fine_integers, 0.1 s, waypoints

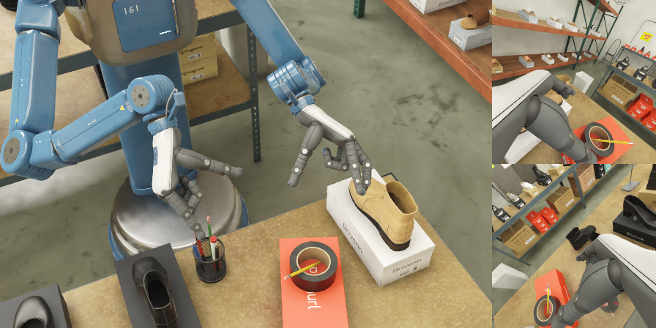R 864 -52 348, 50 62 -61, 53 -77 -35, 97, tips 21 -15 175, 21 145 177, 9 62 105, -14 57 94, -31 55 84. L 859 229 270, 67 -44 -60, -54 -84 0, 136, tips 22 16 175, 33 -145 178, 9 -149 178, -14 -57 94, -31 -56 84. Camera 1715 -282 1417, -64 23 -73, 38 92 -5
86446,-5218,34835,-23505,-5134,-9312,9738,2142,-1540,17526,2135,14497,17732,908,6159,10547,-1384,5674,9394,-3057,5540,8423,85892,22906,26950,24961,-7367,12480,13630,2150,1567,17520,3342,-14488,17826,888,-14902,17818,-1393,-5739,9351,-3065,-5578,8384

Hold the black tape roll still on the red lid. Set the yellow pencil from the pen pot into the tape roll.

86437,-5265,34812,-23461,-5004,-9255,9793,2143,-1523,17526,2137,14852,17604,896,6157,10484,-1391,5728,9381,-2984,5530,8376,85427,23416,27507,24967,-7414,12402,13591,2169,1557,17538,3365,-14815,17743,883,-14897,17814,-1395,-5741,9355,-3002,-5582,8318
